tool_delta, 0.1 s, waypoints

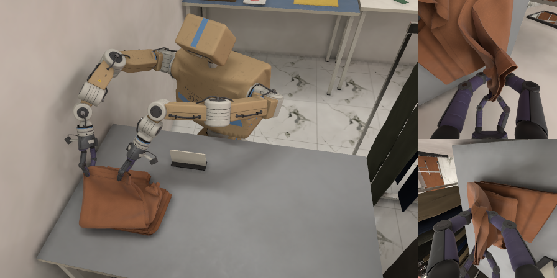R -497 1003 756, 1 85 -53, 16 53 84, 1, tips 0 -28 145, 0 -10 141. L -369 1002 731, -55 75 -36, -16 -52 -84, 1, tips 0 26 145, 0 9 141. Base. Camera 1177, -3 74 67, 100 4 0

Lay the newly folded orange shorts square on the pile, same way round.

R503555507489500501499t500526491i500475480 L503447508510501495499t500475489i500525479 B500500500
